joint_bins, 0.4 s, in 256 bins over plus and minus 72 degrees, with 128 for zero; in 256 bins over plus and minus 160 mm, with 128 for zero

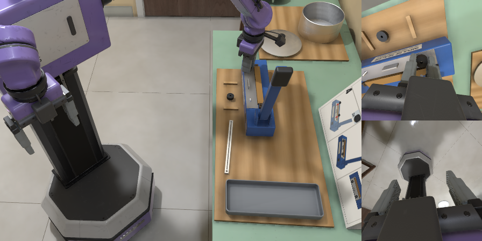R joints 170 25 32 117 -5 -82 65, 395 -153 371, 0 0 -100, 0 -100 0, 94. L joints 125 12 -43 105 63 -43 126, 366 535 89, 0 0 -100, -29 96 0, 22. Torso joints 758. Base. Camera 916 -250 957, -48 41 -78, 67 74 -3

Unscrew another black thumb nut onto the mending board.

128 128 128 128 128 128 128 255 128 128 128 128 128 128 128 101 128 128 128 128
